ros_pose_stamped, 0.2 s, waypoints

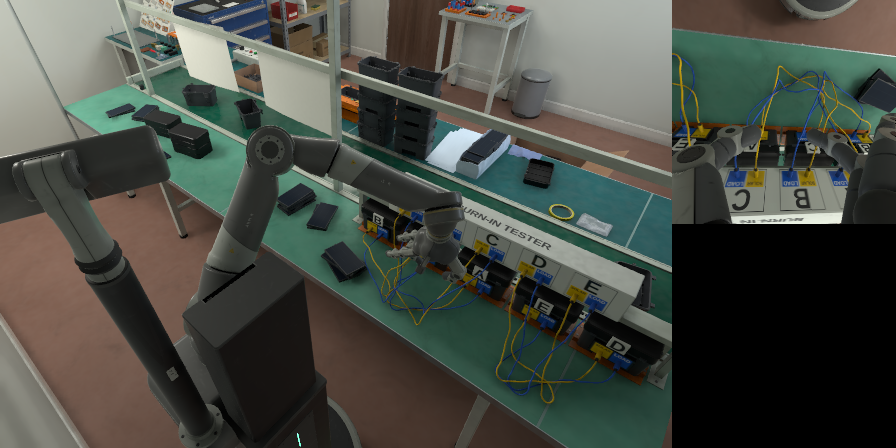R -187 -519 993, 8 -22 -97, 99 8 7, 59, tips 0 -42 167, 30 123 159, 0 40 169, -30 124 157. Base. Camera -519 213 1868, 51 -53 -68, -74 -67 -3
pose: {position: {x: -0.1871, y: -0.5185, z: 0.9932}, orientation: {x: 0.676, y: 0.727, z: -0.053, w: 0.106}}
gripper: {position: 0.0588}
thumb: {thumb_x: 0.0000, thumb_y: -0.0418, thumb_z: 0.1671}
index: {index_x: 0.0303, index_y: 0.1230, index_z: 0.1586}
middle: {middle_x: 0.0000, middle_y: 0.0403, middle_z: 0.1692}
ring: {ring_x: -0.0303, ring_y: 0.1243, ring_z: 0.1571}
base: {forward: 0.0000, left: 0.0000, turn_left: 0.000}

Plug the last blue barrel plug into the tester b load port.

pose: {position: {x: -0.2094, y: -0.4659, z: 1.0038}, orientation: {x: 0.681, y: 0.716, z: -0.091, w: 0.121}}
gripper: {position: 0.0594}
thumb: {thumb_x: 0.0000, thumb_y: -0.0420, thumb_z: 0.1671}
index: {index_x: 0.0303, index_y: 0.1256, index_z: 0.1560}
middle: {middle_x: 0.0000, middle_y: 0.0403, middle_z: 0.1694}
ring: {ring_x: -0.0303, ring_y: 0.1245, ring_z: 0.1569}
